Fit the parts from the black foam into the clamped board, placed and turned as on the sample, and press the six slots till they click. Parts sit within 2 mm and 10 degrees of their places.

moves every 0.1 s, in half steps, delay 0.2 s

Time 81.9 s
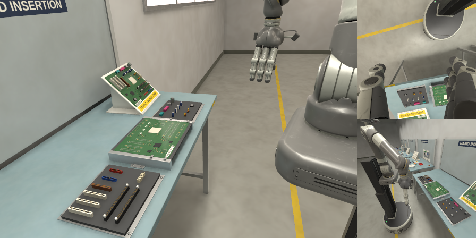C526 R588564493500600500443500418152t500408676i530590678m500590678r470590678e606448408

hold
B500500497
B501500489
B503500477
R502500500 B504500465
B505500455
B506500447
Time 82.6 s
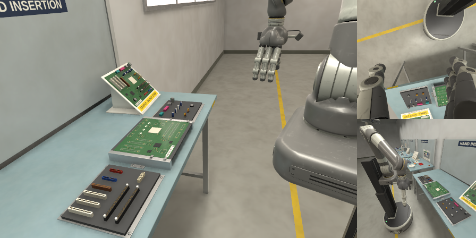C526 R593564494500600500439500420152t500408676i530590678m500590678r470590678e607448408

R502500500 B507500439
B507500433
B508499428
B508499425
B509499424
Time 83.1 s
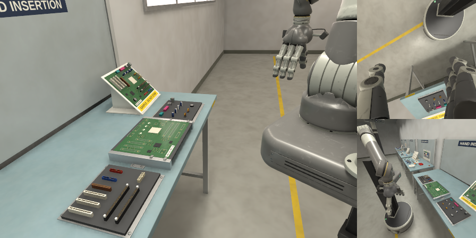C526 R620564495500600500423500436152t500408676i530590678m500590678r470590678e613448408

B509499425
B508499427
B507499430
B507499436
B507500443
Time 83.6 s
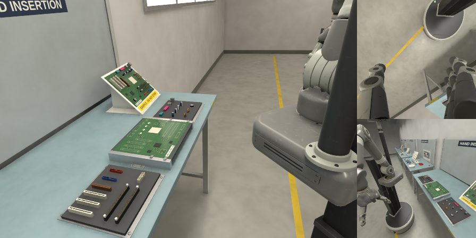C526 R653564488500600500408500461152t500408676i530590678m500590678r470590678e622448407

B506500452
B504500461
B503500471
R498500500 B502500482
hold
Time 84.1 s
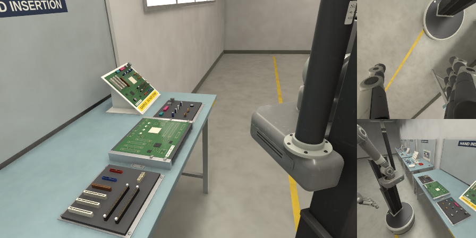C526 R673564478500600500402500479152t500408676i530590678m500590678r470590678e627448404

R498500502 B505500507
B513500522
R497500504 B523501538
B531501551
R495500505 B538502560
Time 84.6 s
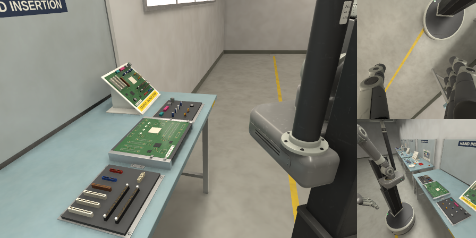C526 R670564484500600500403500478152t500408676i530590678m500590678r470590678e627448407

B541502567
B543503570
B543503569
B541502564
B536502556
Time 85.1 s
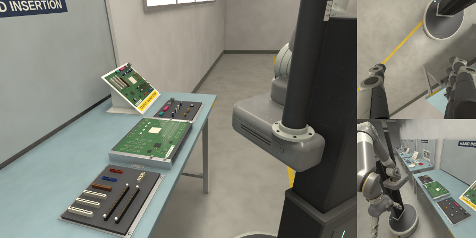C526 R634564520500600500411500454152t500408676i530590678m500590678r470590678e612448433

B529501547
B520501534
R505500497 B511501519
hold
R505498497
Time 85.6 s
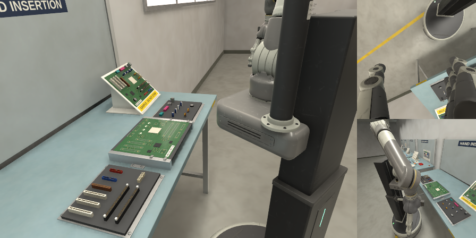C526 R603564540500600500421500439152t500408676i530590678m500590678r470590678e596448453

hold
hold
hold
hold
R488500502500502500500
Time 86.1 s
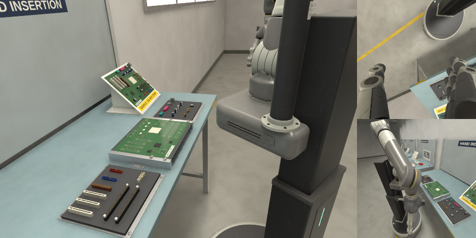C526 R603564540500600500421500439152t500408676i530590678m500590678r470590678e595448453

R469500505
R440500509500504500500
R413500510500508500500
R394502507500510500500
R380502503500512500500
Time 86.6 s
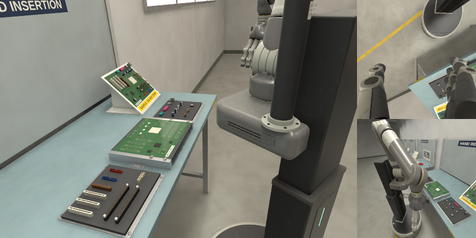C526 R594564541500600500419500441152t500408676i530590678m500590678r470590678e593447454

R377502496500512500500
R378504488500512500500
R378506480500512500500
R379506472502512502500
R382508465502510502500
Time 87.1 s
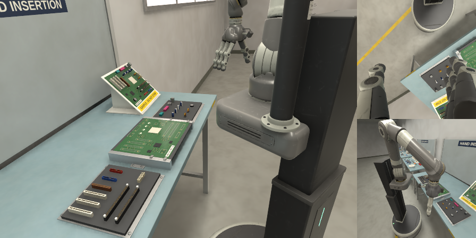C526 R560565540501600500413501451152t500408676i530590678m500590678r470590678e584447458

R385510457500510502500e476500508
R388510452500512502500e478502509
R391512446500512502500
R394512438500512502500
R397514433500512502500
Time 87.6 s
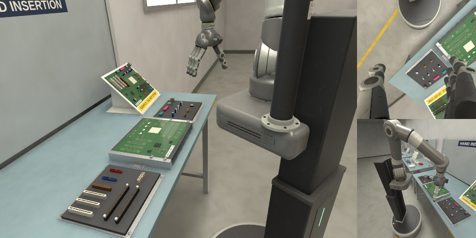C526 R528567529501600500408501462152t500408676i530590678m500590678r470590678e576446459

R403516426500512502500
R410516419500512502500
R415516413500512502500
R420518408500512502500
R426520405500512502500
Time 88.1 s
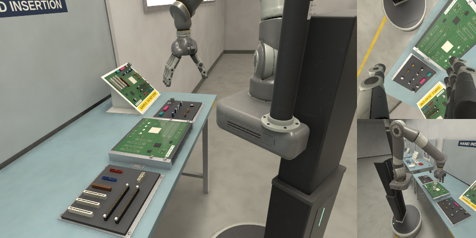C526 R501572508500600500404501473152t500408676i530590678m500590678r470590678e567446459

R433520400498514500500
R440522395498514502500e469504501
R447524392500512502500e470504499
R455526389500512502500
R462526386500512502500
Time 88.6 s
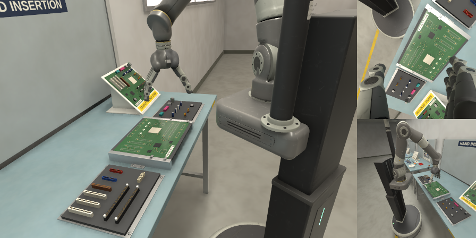C526 R482578480501600500401501486152t500408676i530590678m500590678r470590678e557447458

R470526386500514502500
R478528385498514502500
R485526394498512502500
R492524410498510500500
R498518437498506500500
